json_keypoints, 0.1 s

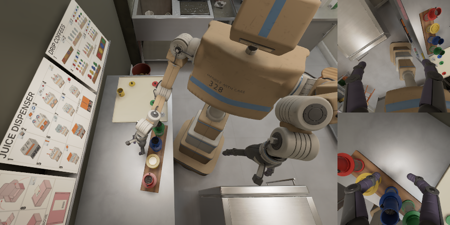R 461 -333 190, 29 -18 -94, -53 -85 -1, 62, tips 0 -40 146, 0 39 147. L 383 143 559, 0 0 -100, 0 -100 0, 126, tips 0 75 146, 0 -74 147. Base. Camera 601 -48 1134, -41 -22 -89, -47 88 0
{"right": {"points": [425.5, -312.5, 303.2, 482.6, -298.6, 190.8, 439.0, -368.4, 190.2], "thumb": [0.0, -39.7, 145.9], "index": [0.0, 39.2, 146.6]}, "left": {"points": [383.8, 143.2, 679.0, 383.4, 70.2, 559.0, 383.4, 216.3, 559.0], "thumb": [0.0, 74.6, 146.0], "index": [0.0, -74.0, 146.6]}, "base": [0.0, 0.0, 0.000]}

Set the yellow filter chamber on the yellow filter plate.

{"right": {"points": [391.8, -347.5, 295.6, 449.7, -340.3, 182.8, 398.7, -405.6, 182.9], "thumb": [0.0, -40.1, 145.9], "index": [0.0, 39.5, 146.7]}, "left": {"points": [383.6, 143.1, 679.0, 383.4, 70.1, 559.0, 383.4, 216.2, 559.0]}, "base": [0.2, 0.1, 0.000]}
